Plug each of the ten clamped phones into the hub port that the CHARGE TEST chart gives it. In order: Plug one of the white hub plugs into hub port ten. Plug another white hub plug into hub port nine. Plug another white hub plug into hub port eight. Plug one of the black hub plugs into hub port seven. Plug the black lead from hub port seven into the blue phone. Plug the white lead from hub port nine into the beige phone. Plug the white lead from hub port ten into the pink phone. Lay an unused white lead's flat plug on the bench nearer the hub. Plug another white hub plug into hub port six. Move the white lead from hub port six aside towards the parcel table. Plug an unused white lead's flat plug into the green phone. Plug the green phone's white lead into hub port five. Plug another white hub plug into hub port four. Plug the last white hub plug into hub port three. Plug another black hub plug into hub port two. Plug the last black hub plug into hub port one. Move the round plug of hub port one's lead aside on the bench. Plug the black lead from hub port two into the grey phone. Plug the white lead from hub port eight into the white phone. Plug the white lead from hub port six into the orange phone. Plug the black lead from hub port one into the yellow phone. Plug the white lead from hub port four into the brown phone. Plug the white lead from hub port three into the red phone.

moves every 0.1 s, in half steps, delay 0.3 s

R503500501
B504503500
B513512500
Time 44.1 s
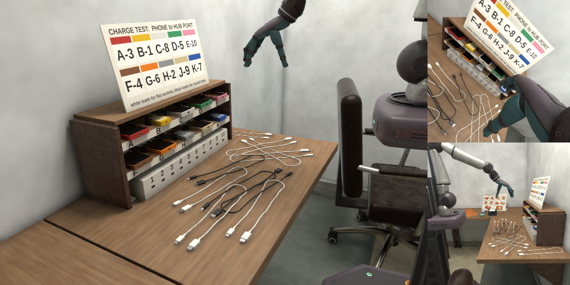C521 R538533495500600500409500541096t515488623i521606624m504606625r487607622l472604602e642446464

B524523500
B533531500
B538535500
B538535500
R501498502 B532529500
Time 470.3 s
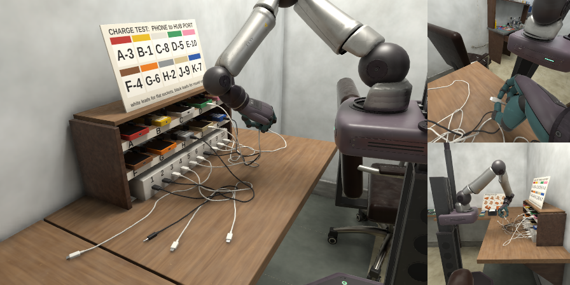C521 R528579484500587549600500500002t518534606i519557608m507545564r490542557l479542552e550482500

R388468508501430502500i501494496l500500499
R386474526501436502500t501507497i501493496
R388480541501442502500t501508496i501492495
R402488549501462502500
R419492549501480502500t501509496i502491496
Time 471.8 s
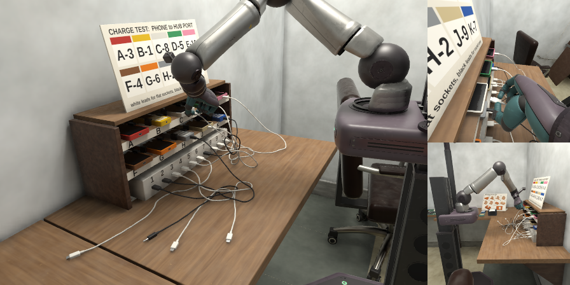C521 R482570491465586536572500570002t518534606i519557608m507545563r490543557l478542552e545482492

hold
R504498503
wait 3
R506502506496486497500
R508504511494474494500
R509502516492466490500
R505500513492464490500
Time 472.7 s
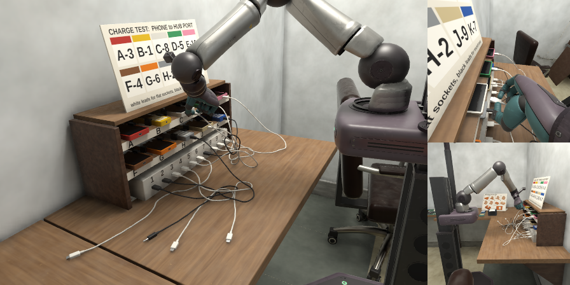C521 R482570491465587535570500571002t518534606i519557608m507545564r490543557l478542552e546482492

R501500511494474494500
R498498508e509502516
R496498505e500506509
hold
R499498503
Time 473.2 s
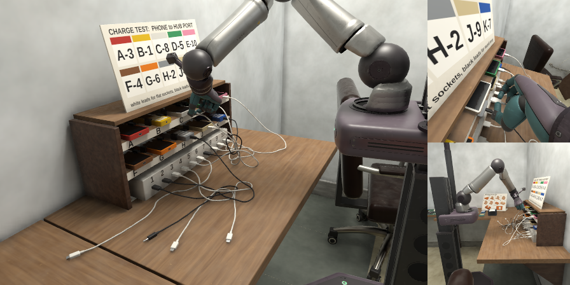C521 R483571493463590524554500584002t518534606i519557608m507545564r490543557l478542552e551479497

hold
hold
R501500502
hold
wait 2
Rt500505498i501495497m500499501r500499500l501499501
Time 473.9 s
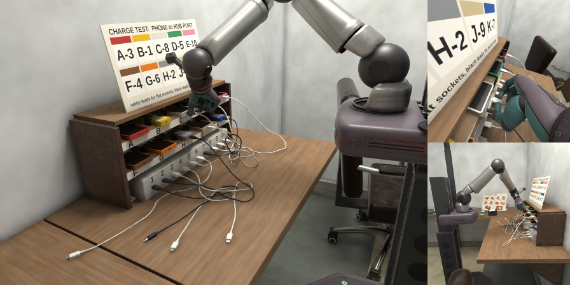C521 R482571494463590523554500584002t518534606i519557608m507545564r490543557l478542552e551479497

R500496500t500509496i501492495
R498496501t501511495i502490494m499500500l501500500
R497496504500502500500m500501499r499501499
R497498504500504500500l500501499
R496498505500506500500t501512494i501488493m500500499
R493498504500506500500t502514493i502486491r500500499
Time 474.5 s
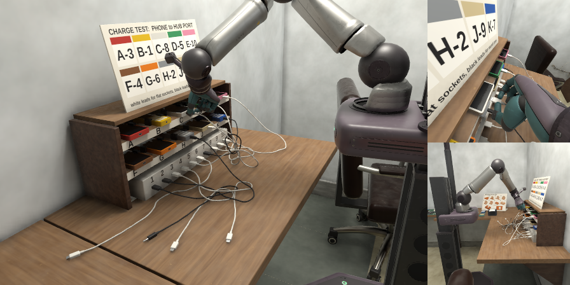C521 R481571494463590523554500584001t518534606i519557608m506545564r490542557l479541552e551480497

R493498504500506500500t503516491i503484490
R496498505t504518489i504483488
R496498505500504500500t504520488i504481486
Rt505522486i505479484
hold
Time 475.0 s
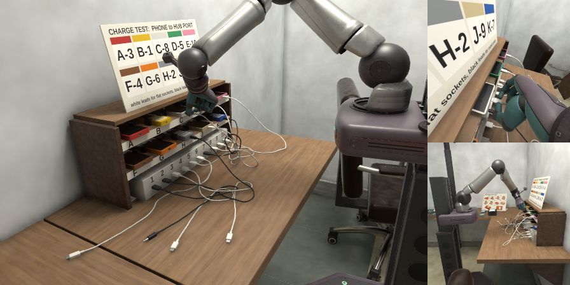C521 R480570495465590525557500582001t517535606i518557608m506545563r490543556l478542551e549481497

hold
hold
R496498505498502501500
R494498506498504501500
R492498507
R494498506501504502500
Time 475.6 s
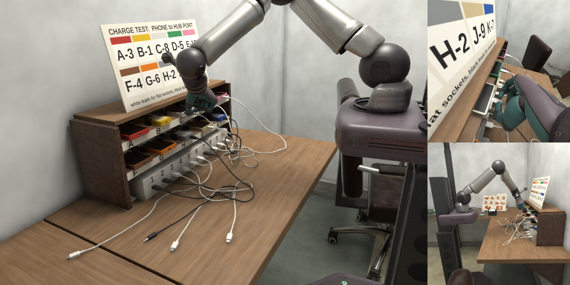C521 R480570495465590525558500581001t517535606i518558608m506545563r490543556l478542551e549481496

R494498506
hold
hold
R492498507500502500500
R490498508500504500500
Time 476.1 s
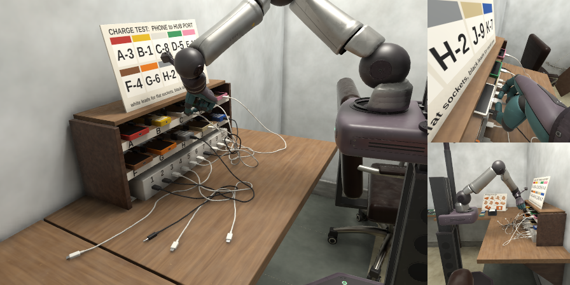C521 R480570495466590526560500580001t517535606i518558608m506545563r490543556l478542551e548482496

R487498509
hold
R489500508
R492500507
hold
hold
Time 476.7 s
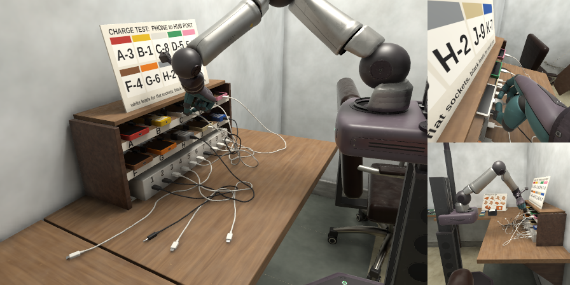C521 R479570495466590526562500579001t516535606i518558608m506545563r490543556l478542551e548482496

hold
hold
hold
hold
hold
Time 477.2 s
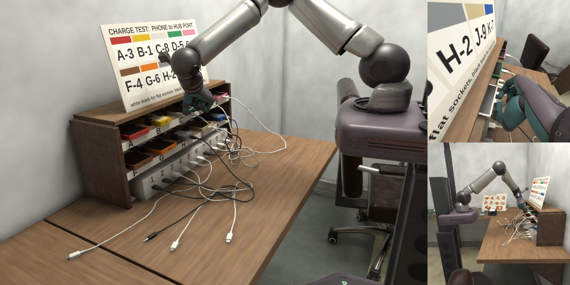C521 R478570496466590526562500579001t516535606i518558609m506545563r490543556l478542551e547482496

hold
hold
R499500503t505516491i504483489
Rt502506498i501494497
R501500502t500499500i500501500
R506500499501500502500t500497500i500503500
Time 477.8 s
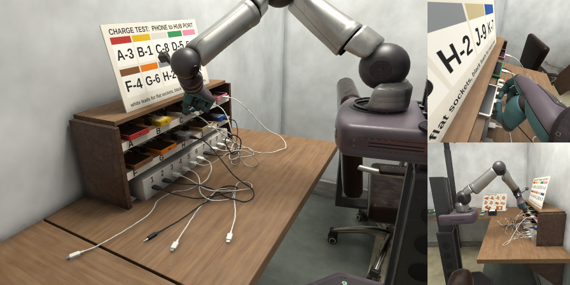C521 R478570496466590527562500579001t517535606i518558608m506545563r490543556l478542551e547482496

R522504490503500505500t500495500i500505500
R539506479505500509500
R535504481t500498500i499503500m500499504r500498503l500498502
R522500490t501500500m500498507r500497504l500499503
R508500498m500498508r500498506l501498505
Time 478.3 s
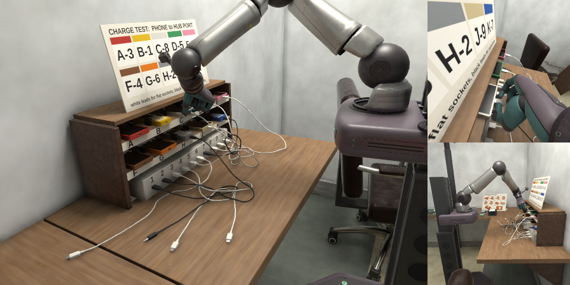C521 R480571495465589527562500579006t517532606i518561608m506545563r490543556l478542551e548481496

Ri500500499m500500506l500500504
Rm500501504l500499502
Rm500500502r500500502l500500502
R502502499m500500502r500500502
R499506498t500505500i501495500r500500503l501499503
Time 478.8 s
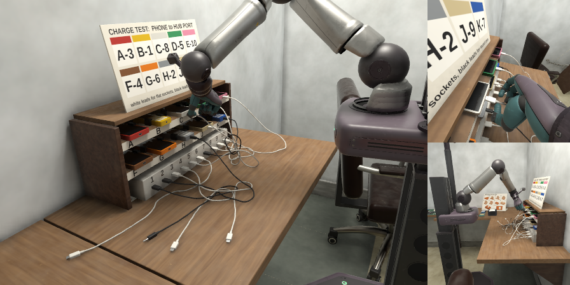C521 R483571493463588529562501579007t517531606i518563608m506543573r490540563l478540557e549480495

hold
hold
Ri500495500
Ri500495500
Rt500501500i500495500
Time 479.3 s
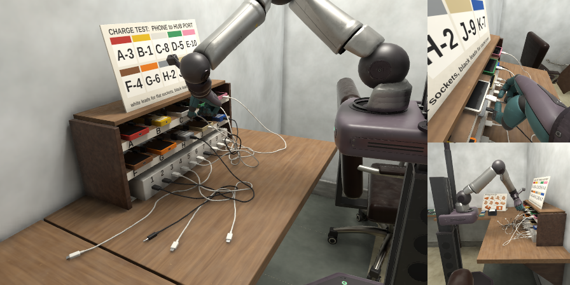C521 R483572492463588529562501579000t517536606i519559608m506543574r490540566l479539560e548481495

Rt500502500i501495500
Rt500503500i501495499
Rt500498500i501495499
Ri501494498
hold
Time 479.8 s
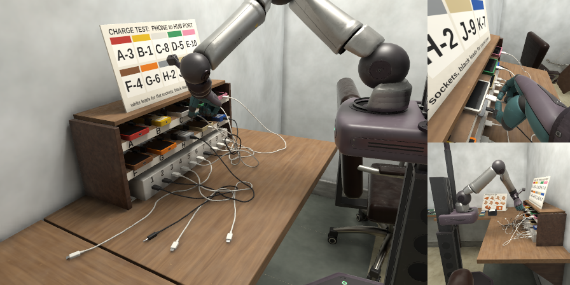C521 R483572492463588529562501579000t517536607i519554609m506543574r490540566l479539560e548481495

Rt501510495i501493495m500500499r500500499l500501499
Rt502519490i503487490m500500497r500500497l501500497
Rt503524485i504482485
Rt503520488i504484488m500500497r500500497l501500497
R502494504t503521486i504482485m500500497r500500497l501500497
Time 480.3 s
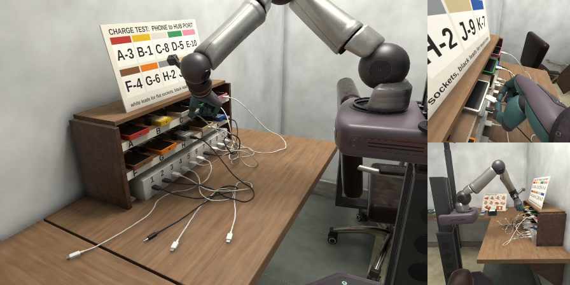C521 R483572492463588529562501579000t518538605i520549607m506543573r490540565l479539559e548481495

R501490506m500500497
R497490511t504521486m500500497r500500497l500500498
R492494514m500500497r500501497l500500498
R485496515m500500497l500501498
R482500517m500500497r500501498l500501498
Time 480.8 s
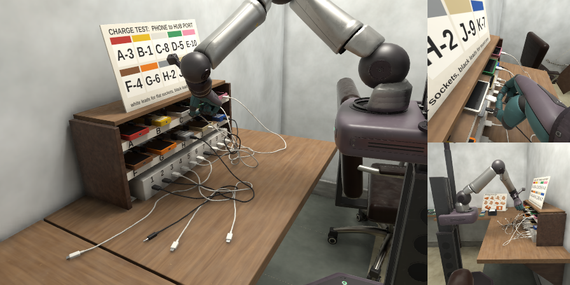C521 R483571492463588528561501579000t517540606i520550607m506543568r490540560l479539554e549480495

Rm500500497r500501498
Rm500501498l500501499
R488500511r500501499l500501499
Rm500501499r499501499
Rm500501499l500501499
